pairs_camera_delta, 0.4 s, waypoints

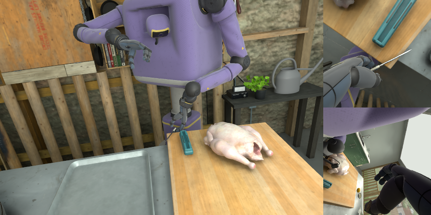R -89 -180 854, 19 92 -34, 81 -34 -47, 55, tips 17 5 105, 26 76 106, 7 76 106. L 39 77 1031, -84 41 35, -52 -81 -28, 22, tips 22 -52 95, 26 -89 107, 7 -89 107. Camera 1448, -11 -91 -39

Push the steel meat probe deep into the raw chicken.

R: position x=+1 y=+0 z=-1 rotation rx=+0.0 ry=+0.0 rz=+0.0 grip=-1 thumb thumb_x=+0 thumb_y=+0 thumb_z=+0 index index_x=+0 index_y=+0 index_z=+0 middle middle_x=+0 middle_y=+1 middle_z=+0 | L: position x=+9 y=-2 z=-3 rotation rx=+0.5 ry=+3.7 rz=+1.9 grip=-1 thumb thumb_x=+0 thumb_y=-2 thumb_z=-1 index index_x=+0 index_y=+0 index_z=+0 middle middle_x=+0 middle_y=+0 middle_z=+0
